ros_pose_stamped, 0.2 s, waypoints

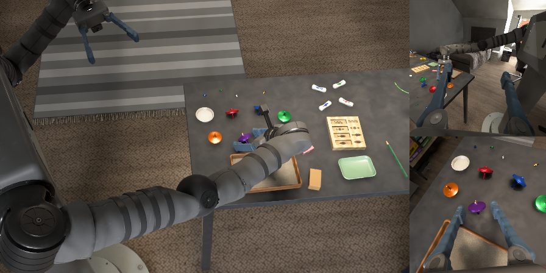R 673 -31 20, -12 63 -77, 98 20 1, 66. L 385 264 297, 8 -99 -7, -99 -7 -8, 124. Camera 154 -674 1235, 28 49 -83, 88 -48 1
right_pose: {position: {x: 0.6730, y: -0.0312, z: 0.0204}, orientation: {x: -0.595, y: -0.728, z: -0.219, w: 0.261}}
right_gripper: {position: 0.0656}
left_pose: {position: {x: 0.3847, y: 0.2640, z: 0.2973}, orientation: {x: 0.516, y: -0.519, z: 0.520, w: 0.442}}
left_gripper: {position: 0.1240}

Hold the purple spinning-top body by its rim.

right_pose: {position: {x: 0.6729, y: -0.0292, z: 0.0178}, orientation: {x: -0.594, y: -0.729, z: -0.223, w: 0.258}}
right_gripper: {position: 0.0259}
left_pose: {position: {x: 0.3848, y: 0.2641, z: 0.2972}, orientation: {x: 0.516, y: -0.519, z: 0.520, w: 0.442}}
